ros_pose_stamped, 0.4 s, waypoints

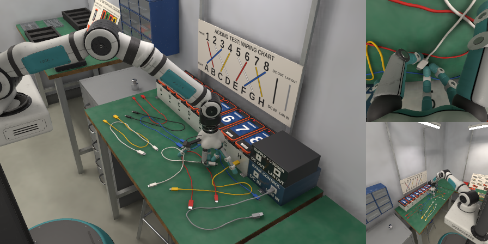R 663 -307 17, 4 0 -100, 85 53 4, 18, tips 0 -26 147, 113 -37 129, 7 10 147, -7 10 147, -113 -37 129. Base. Camera 82 -1090 861, 42 71 -57, 86 -51 -1
pose: {position: {x: 0.6633, y: -0.3068, z: 0.0167}, orientation: {x: 0.486, y: 0.874, z: 0.011, w: 0.020}}
gripper: {position: 0.0180}
thumb: {thumb_x: 0.0000, thumb_y: -0.0263, thumb_z: 0.1468}
index: {index_x: 0.1127, index_y: -0.0366, index_z: 0.1289}
middle: {middle_x: 0.0075, middle_y: 0.0102, middle_z: 0.1469}
ring: {ring_x: -0.0071, ring_y: 0.0097, ring_z: 0.1473}
little: {little_x: -0.1127, little_y: -0.0367, little_z: 0.1287}
base: {forward: 0.0000, left: 0.0000, turn_left: 0.000}

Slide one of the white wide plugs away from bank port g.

pose: {position: {x: 0.6642, y: -0.3068, z: 0.0140}, orientation: {x: 0.490, y: 0.871, z: 0.015, w: 0.025}}
gripper: {position: 0.0002}
thumb: {thumb_x: 0.0000, thumb_y: -0.0266, thumb_z: 0.1469}
index: {index_x: 0.1120, index_y: -0.0364, index_z: 0.1293}
middle: {middle_x: 0.0014, middle_y: 0.0021, middle_z: 0.1487}
ring: {ring_x: -0.0018, ring_y: 0.0025, ring_z: 0.1489}
little: {little_x: -0.1126, little_y: -0.0362, little_z: 0.1286}
base: {forward: 0.0003, left: -0.0006, turn_left: 0.000}
